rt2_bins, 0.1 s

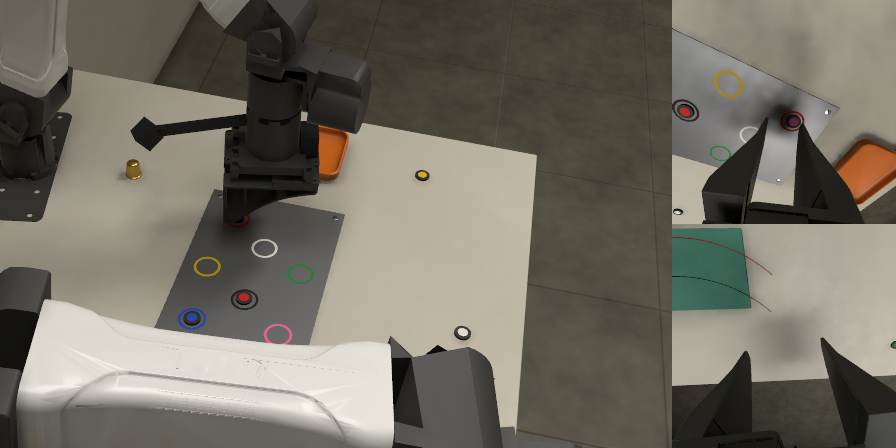R 399 -295 128, -4 6 -100, 2 100 6, 75. L 307 207 37, -1 1 -100, -4 100 1, 33. Camera 359 -603 804, 6 71 -70, 100 -1 8

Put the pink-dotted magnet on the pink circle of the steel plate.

0 128 128 128 128 128 128 0 129 130 125 128 126 126 143
